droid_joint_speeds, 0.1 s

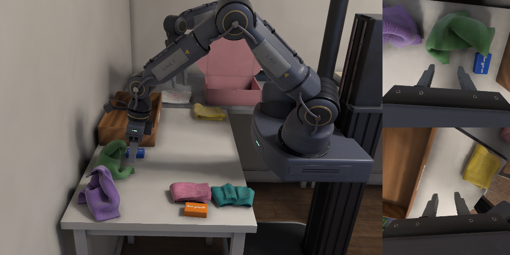R joints 38 43 65 98 -55 84 103, 451 -212 941, -8 0 -100, -87 -49 7, 35. L joints -13 50 -14 82 -14 43 13, 584 165 837, 14 -1 -99, -1 -100 1, 51. Torso joints 481. Base. Camera 440 1113 1371, -3 -91 -42, -100 2 3

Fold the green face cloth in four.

[0.00, 0.00, 0.00, 0.00, 0.00, 0.00, 0.00, 0.68, 0.02, 0.06, 0.00, -0.04, 0.00, -0.01, 0.00, 0.57, 0.000, 0.000, 0.000, 0.00]
